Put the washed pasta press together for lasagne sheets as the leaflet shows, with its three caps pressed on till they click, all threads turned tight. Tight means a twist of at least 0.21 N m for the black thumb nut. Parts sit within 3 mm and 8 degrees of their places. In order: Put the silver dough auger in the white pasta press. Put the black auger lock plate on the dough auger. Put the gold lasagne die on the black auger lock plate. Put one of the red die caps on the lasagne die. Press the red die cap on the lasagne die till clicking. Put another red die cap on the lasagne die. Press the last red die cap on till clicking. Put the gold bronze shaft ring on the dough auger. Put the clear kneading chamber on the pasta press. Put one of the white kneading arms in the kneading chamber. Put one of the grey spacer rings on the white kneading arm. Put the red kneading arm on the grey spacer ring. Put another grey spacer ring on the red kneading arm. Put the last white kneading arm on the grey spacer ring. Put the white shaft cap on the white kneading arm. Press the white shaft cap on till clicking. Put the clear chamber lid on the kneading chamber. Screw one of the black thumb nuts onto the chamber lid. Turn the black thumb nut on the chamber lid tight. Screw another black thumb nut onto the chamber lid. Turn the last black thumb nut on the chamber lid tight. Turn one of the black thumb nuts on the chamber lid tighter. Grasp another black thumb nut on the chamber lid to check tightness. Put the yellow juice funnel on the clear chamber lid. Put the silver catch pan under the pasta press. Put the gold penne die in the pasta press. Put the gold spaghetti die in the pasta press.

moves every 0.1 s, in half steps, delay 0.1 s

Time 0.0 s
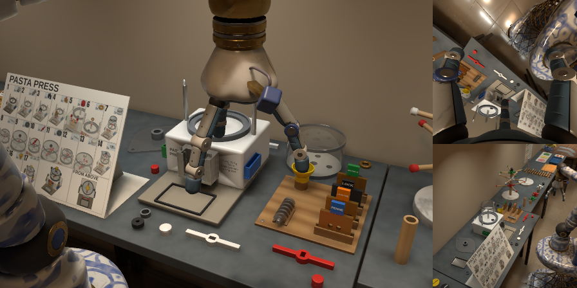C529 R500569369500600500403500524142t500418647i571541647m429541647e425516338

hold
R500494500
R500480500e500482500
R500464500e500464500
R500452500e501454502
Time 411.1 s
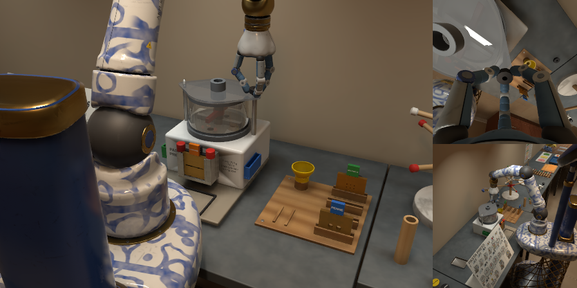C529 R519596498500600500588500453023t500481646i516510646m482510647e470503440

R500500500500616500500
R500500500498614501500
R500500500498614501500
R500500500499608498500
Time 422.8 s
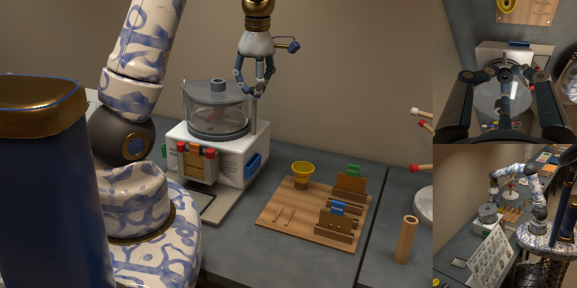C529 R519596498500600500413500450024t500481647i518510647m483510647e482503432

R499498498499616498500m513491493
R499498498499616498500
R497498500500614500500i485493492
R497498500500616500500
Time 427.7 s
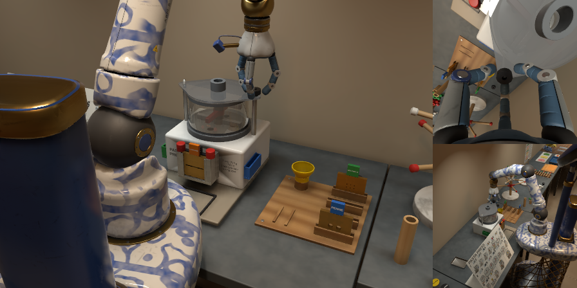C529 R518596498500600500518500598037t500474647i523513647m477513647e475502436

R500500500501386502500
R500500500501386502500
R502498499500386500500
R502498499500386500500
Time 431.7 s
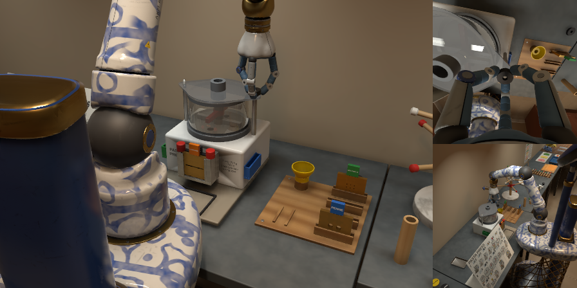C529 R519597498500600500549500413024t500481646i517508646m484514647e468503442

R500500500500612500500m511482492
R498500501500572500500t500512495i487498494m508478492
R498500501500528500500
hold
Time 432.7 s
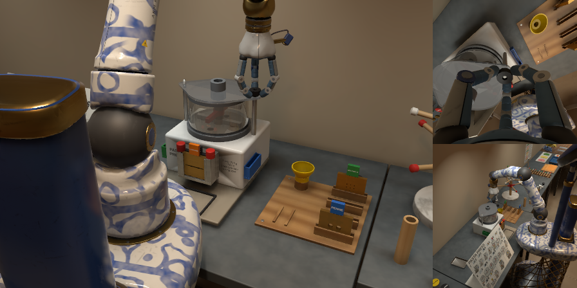C529 R519597498500600500497500400026t500479647i518510646m484514647e466504444

R500500500500412500500t500498500i501501500m498500500
R500500500502390499500t500495500i504502500m495502500
R501500502502386499500m494501500
R500500500500386500500m494500500
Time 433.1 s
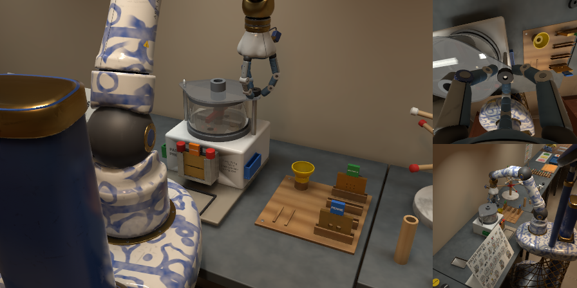C529 R519597498500600500555500417033t500475647i521512647m480515647e468503442

R500500500501388502500m497499500
R500500500501388502500m500499500
R499500498500388500500m501499500
R499500498500388500500
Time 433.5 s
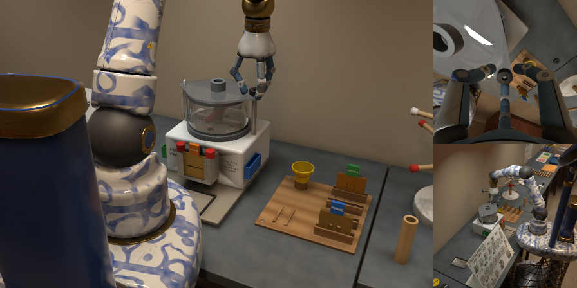C529 R519597498500600500599500484037t500474647i523513647m476514647e471503440

R498498501501388502500
R500498500501388502500
R497500500500396500500t500503500m503498500
R499500498500432500500t500505500m505497500
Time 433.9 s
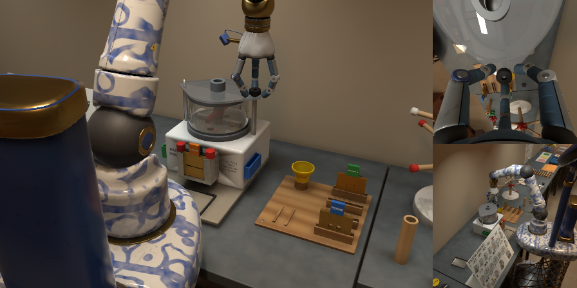C529 R518597498500600500580500560037t500474647i523513647m477514647e473502438

R500500500500472500500t500505500m505497500
Rt500505500m505497500
R500500500500502500500t500501500i499500500m502499500
Rt500505498i494497498m507496497
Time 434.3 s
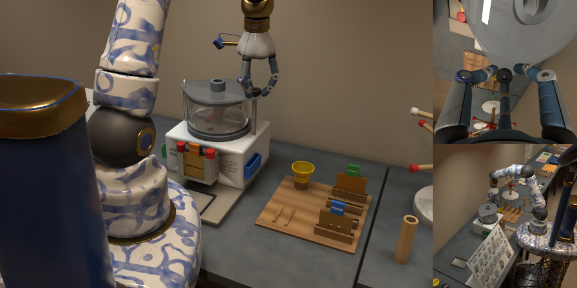C529 R518597498500600500566500576031t500478647i523513647m481511648e474502438

R500500500500504500500t500509495i488493495m512493493
R500500500500514500500t500512494i486492493m516491491
R498498501500526500500m515490491
R500498503500534500500t500508497i494497498m510492495
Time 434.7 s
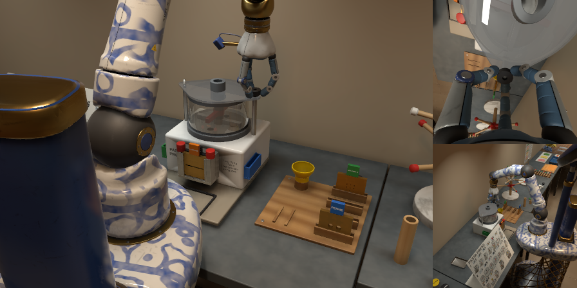C529 R518597498500600500571500570024t500480646i517509644m483511646e473502438

R500498503500538500500i493498497m511491494
R498498501500538500500t500510496i491497496m512490493
R498498501500536500500t500512495i489496495m514489492
R498498501500532500500i489496495m514488492
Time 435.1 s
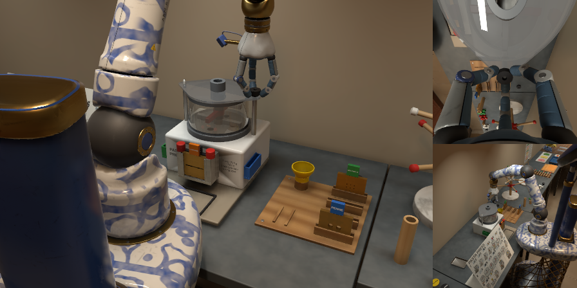C529 R518597498500600500585500552024t500480646i517509644m483511646e473503438

R500498503500526500500
R500498503500516500500i489496495m514488491
hold
R500498500
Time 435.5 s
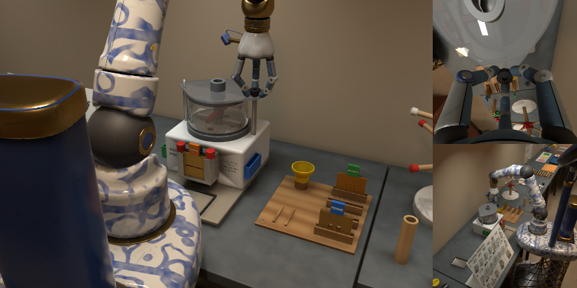C529 R518597498500600500594500535023t500480646i516509644m483511646e472503439

hold
R500498500502502499500
R500498500500518500500t500508497i494499498m510490495
R500498500500532500500t500509496i492498497m511489493
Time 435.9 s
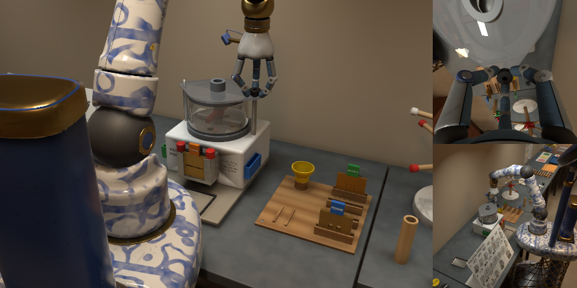C529 R518597498500600500595500530024t500480646i517509645m483511646e472503439

R500498503500538500500t500508496i493499497m509490494
R498498501500534500500
R500498500500520500500i493498497m511489493
R500498500500508500500t500508497i494498498m511490494
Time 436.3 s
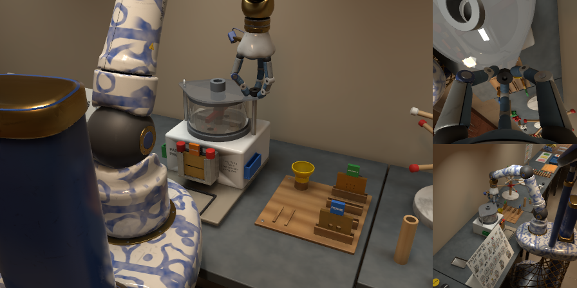C529 R518597498500600500600500509024t500480646i516510644m482510646e471503439

hold
hold
R500498500500516500500
R500498500500534500500
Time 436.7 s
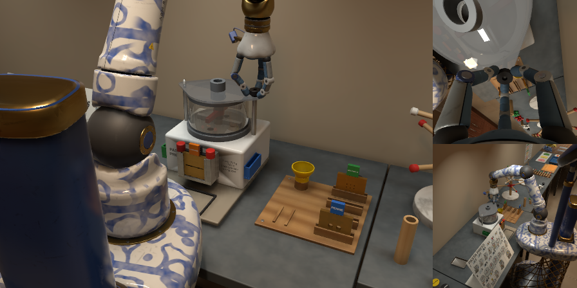C529 R519597498500600500600500506024t500480646i516510645m482510646e471503439

R500498500500538500500
R500498500500534500500
R500498500500522500500
Ri494497497
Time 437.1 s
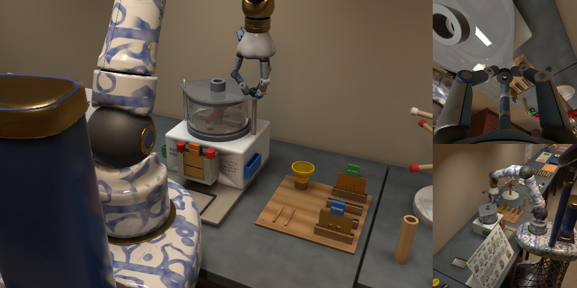C529 R519597498500600500598500481024t500480646i516510645m482510646e471503440

hold
hold
R500498500500516500500
R500498500500532500500
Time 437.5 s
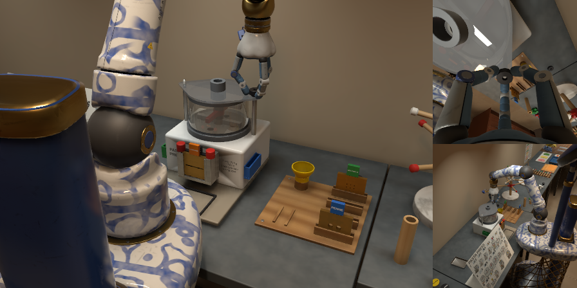C529 R519597498500600500597500476024t500480646i516510645m482510646e470503440

R500500500500538500500
R500500500500534500500
R500498500499522498500
hold
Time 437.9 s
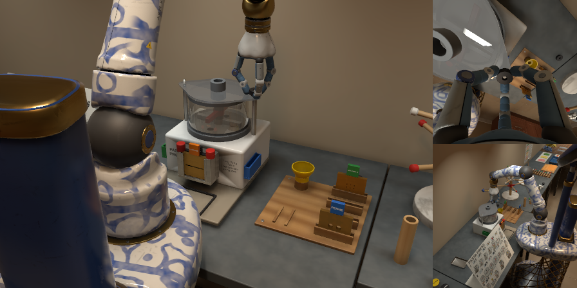C529 R519597498500600500589500454024t500480646i517510645m482510646e470503441

hold
hold
R500498500500518500500
R500498500500534500500
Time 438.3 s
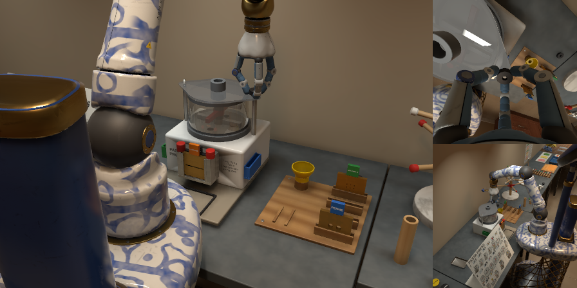C529 R519597498500600500586500450024t500480646i517510645m482510646e469503441

R500498500500538500500
R500498500500534500500
R500498500500520500500
R500498500500508500500
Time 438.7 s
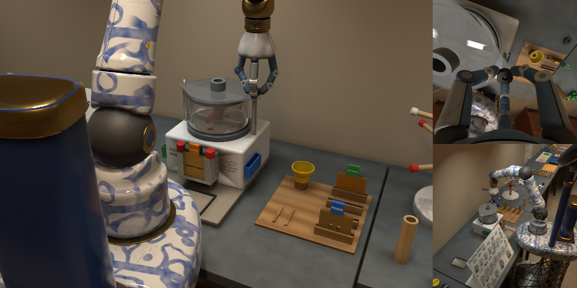C529 R519597498500600500573500431024t500480646i517510645m482510646e469503441

Ri495498498
hold
R500498500500502500500
R500498500500516500500
R500498500500532500500
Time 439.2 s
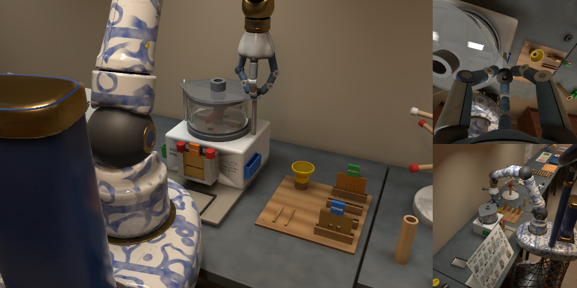C529 R519597498500600500571500430024t500480646i517510645m482510646e469503441

R500500500500538500500
R500500500500534500500
R500498500500520500500
R501498502500508500500
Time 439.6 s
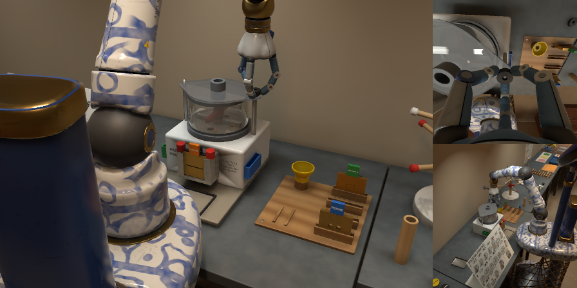C529 R519597498500600500554500416024t500480646i517510645m483511646e468503442

hold
Rt499510496i493497497m511488493
Rt499512495i491496496m513487492
R500498500500512500500t499512494i489495495m514486491
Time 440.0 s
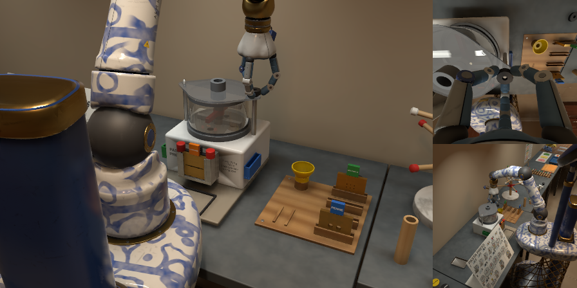C529 R519597498500600500551500414024t500481646i517510645m482511646e468503442

R500498500500530500500t499512494
R500498500500538500500t499509496i493498497m512488493
R500498500500536500500t499508497i495499498m509489495
R500498500500524500500m510489494
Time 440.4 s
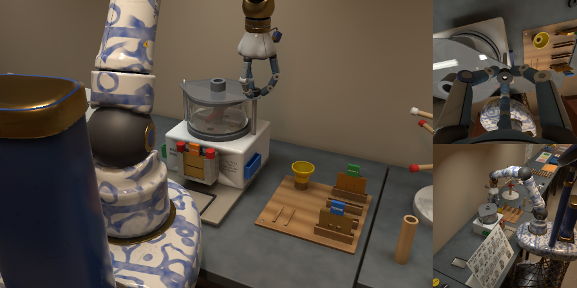C529 R519597498500600500530500404024t500480646i517510645m482511646e467503443

Rt499508496i495499498
R500500500500502500500
Rt499509496i493498497m511488493
Rt499509496i493497497m512490493
Rt500504498i497499498m505495497
Rt500499500i501500500m499500500
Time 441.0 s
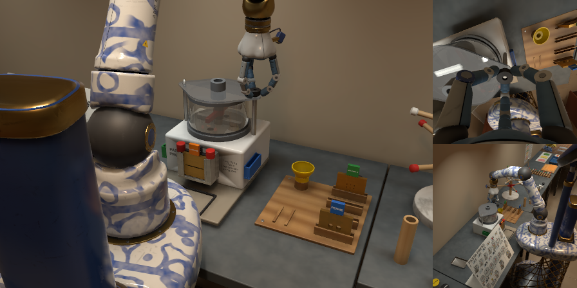C529 R519597498500600500525500403025t500479646i518510645m482511646e467503443

Rt500499500i501501500m499501500
Rt500498500i501501500m498501500
R498500501500468500500t500498500i502501500m498501500
R498500501500424500500t500497500i503502500m497501500
R500498500500396500500i502501500
R500498500500388500500m498501500
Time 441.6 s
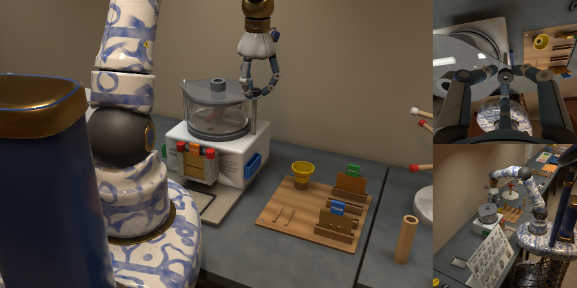C529 R519597498500600500557500418032t500476646i520512645m479512646e468503442

R500500500501388502500t500499500i500500501m498501500
R500500500501390502500t500500501i502502502m501499500
R500500500500420500500t500504500i499499501m504498500
R500500500500462500500t500505500i497498501
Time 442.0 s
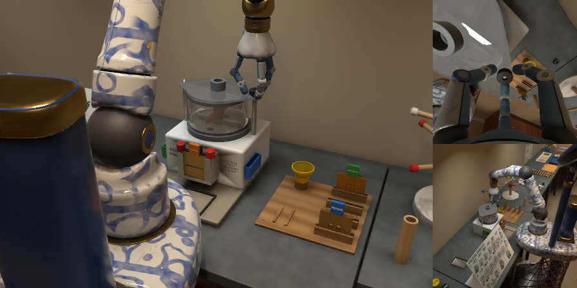C529 R519597498500600500597500474034t500475647i521512646m478513646e470503440

Rt500505500m504498500
Rt500505500i496498500m499500500
R500500500500502500500t500500499i495498500
Rt500499500i495498500
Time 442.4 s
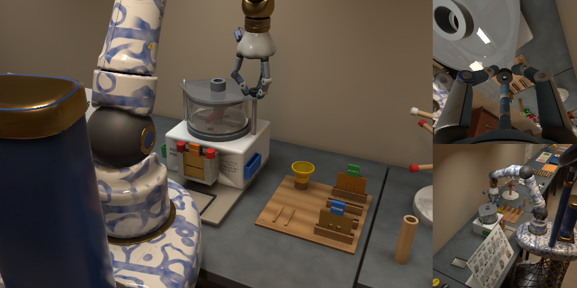C529 R518597498500600500600500491027t500480647i518510647m480512647e471503440

R500500500500510500500t500505498i496497498m506496498
R499500498500520500500t500511496i490494494m513493495
R499500498500528500500t500514494i486492491m517491492
R500500500500532500500t500510496i488494494m511492495
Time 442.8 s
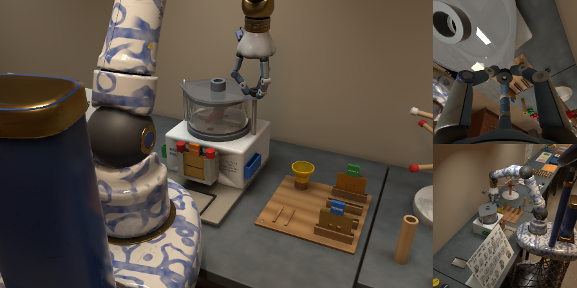C529 R519597498500600500598500482024t500481646i517509646m482512646e470503440

R500500500500534500500m510491495
R500500500500532500500t500510496i487494494m510490494
R500500500500528500500m511490494
R500500500500524500500
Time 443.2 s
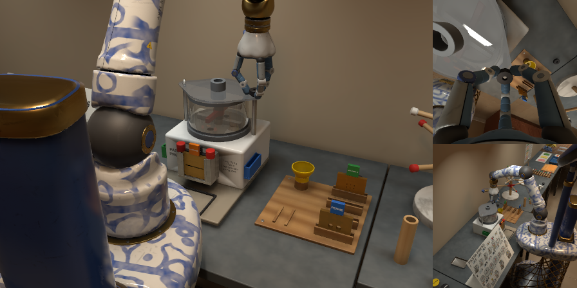C529 R519597498500600500592500462024t500481646i517509646m482512646e470503441

R500498500500516500500t500511495i486494493
R500498500500508500500i486493493m512489493
Rt500512495
Rt500513494i484492491m514488492
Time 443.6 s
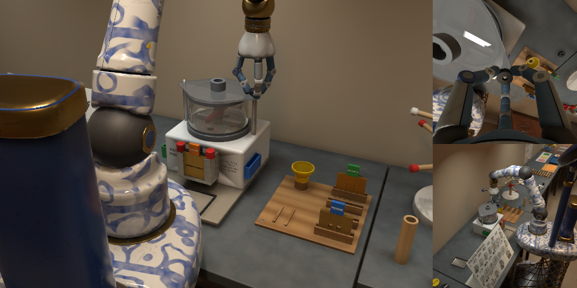C529 R519597498500600500587500451024t500482646i517510646m482512646e470503441

hold
R500500500500512500500
R500500500500528500500
R500498500499536498500i484492492
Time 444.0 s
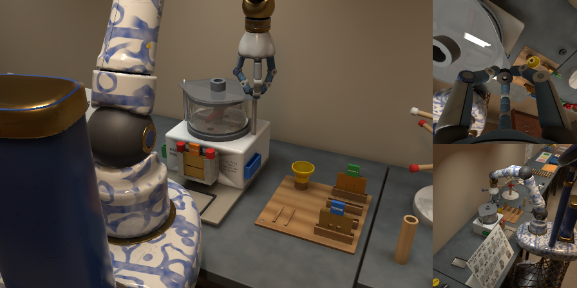C529 R519597498500600500582500443023t500482646i516510646m482512646e469503441

R500498500499536498500
R500500500500532500500e503498498
R500500500500528500500
R500498500500520500500
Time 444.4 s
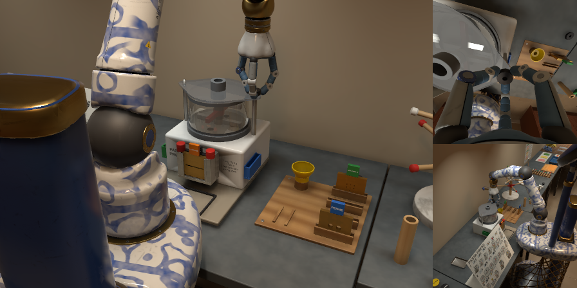C529 R519597498500600500566500425023t500482646i516510646m482512646e469503441

hold
hold
R499500498500516500500
R499500498500532500500
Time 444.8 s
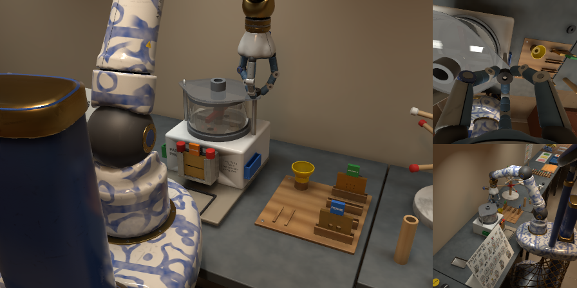C529 R519597498500600500560500420023t500482646i516510646m482512646e469503442

R500498500500538500500
R500498500500536500500
R500500500500532500500
R500500500500526500500
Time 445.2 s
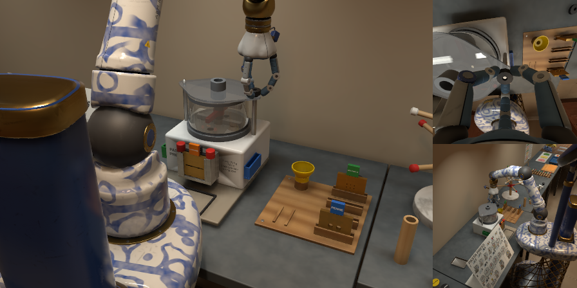C529 R519597498500600500538500407023t500482646i516510646m482512646e468503442

R500498500500514500500t501513494m515487491
R500498500500506500500
hold
hold
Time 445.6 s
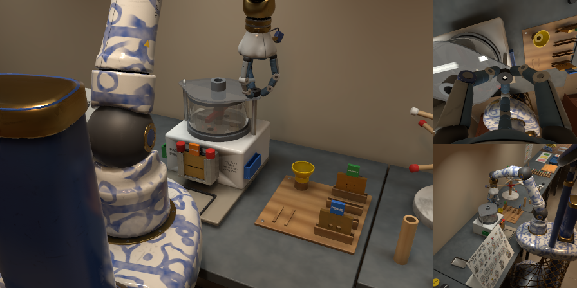C529 R519597498500600500531500405023t500482646i516510646m482512646e468503442

R498500501499516498500
R499500498499532498500
R499498498500538500500
R500498500500536500500
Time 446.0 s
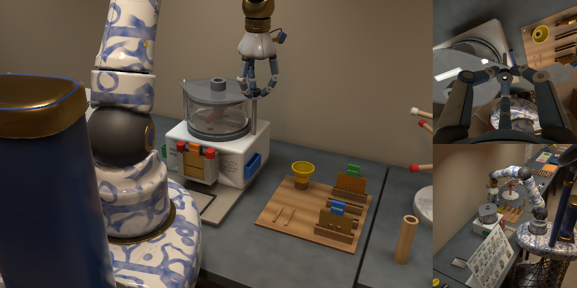C529 R519597498500600500514500401023t500482646i516510646m482512646e467503443

R498500501500532500500
R498500501500526500500
R498498501500516500500
hold
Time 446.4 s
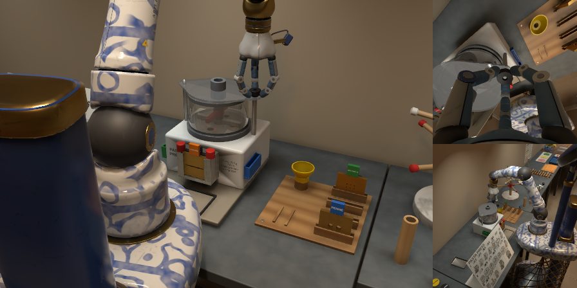C529 R519597498500600500495500400023t500482646i516510646m482512646e467503443

hold
R498500501500458500500
R498500501500416500500
R498498501500396500500
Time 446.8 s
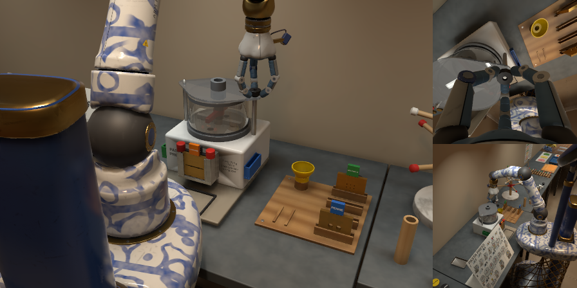C529 R519597498500600500523500403023t500482646i515511646m481510646e468503443

R497498500501394502500t501513494i486490492
R497498500501396502500
R497498500500396500500t501513494i487490492m517490491
R497498500500394500500
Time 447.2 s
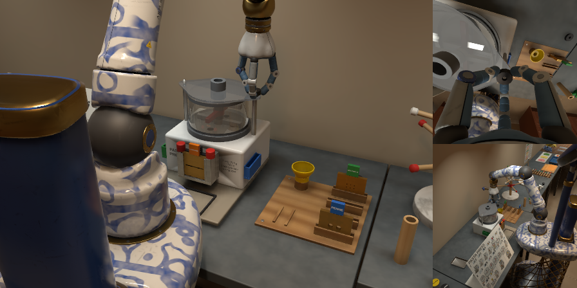C529 R519597498500600500578500437023t500482646i515511646m480510646e469503441

R499500498500396500500
R499500498501398502500
R499498498501404502500
R500498500500438500500t501514494i487490493m517491492
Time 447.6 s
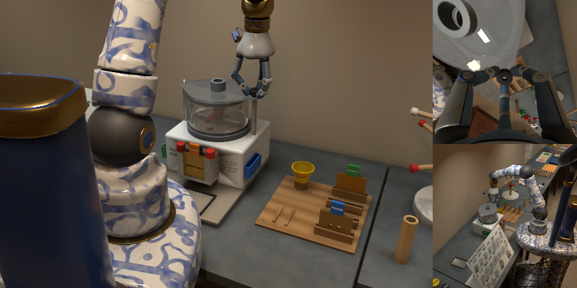C529 R518597498500600500600500507023t500482646i515510646m481510646e472503439

hold
hold
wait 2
Rt501511495i490492494m513493494
R502500499500498500500t500504498i497497498m505498498
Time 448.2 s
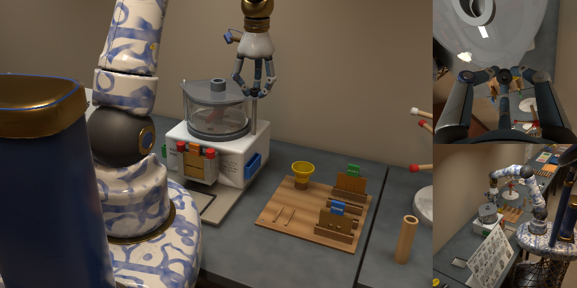C529 R518597498500600500597500525023t500482646i515510646m481510646e472502439

Rt500499500i501500500m499500500
R502498499500500500500t500499500i501501500m499501500
R500488500t500499500i501501500m499501500
R502474499t500498500i502501500m498501500
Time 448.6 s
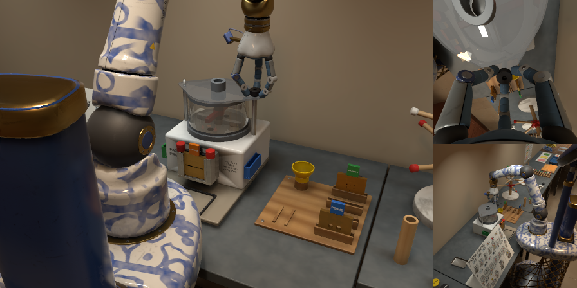C529 R519597498500600500597500525027t500479647i517511647m479511647e472502439

R508458497t500494500i505503500m495503500
R520452493t500490500i508504500m494504500
R545472486500498500500t500493500m496503500
R569502482500492500500m499501500
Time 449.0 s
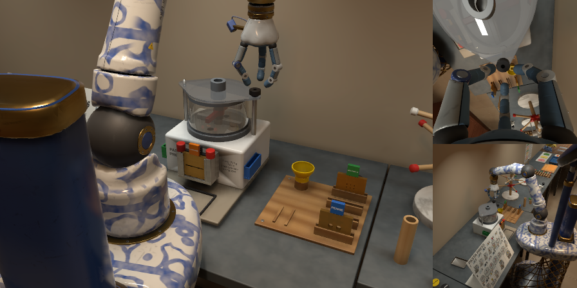C529 R521588497500600500597500525041t500471647i523514647m474514647e472501437

R587534481500482500500
R591554483500472500500i501500500
R589566485500468500500
R586570487502468499500
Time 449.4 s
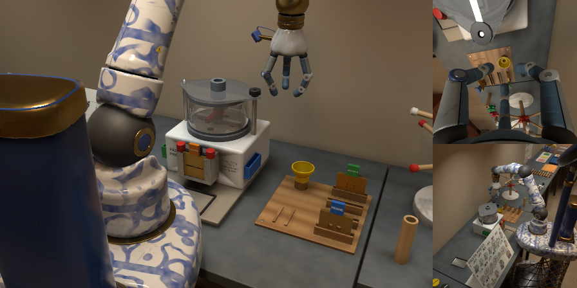C529 R539596493500600499592501539044t500470647i526515647m474515647e481506441

R584574488502468499500
R583576489502466499500
R582580492502466499500
R581580493502468499500
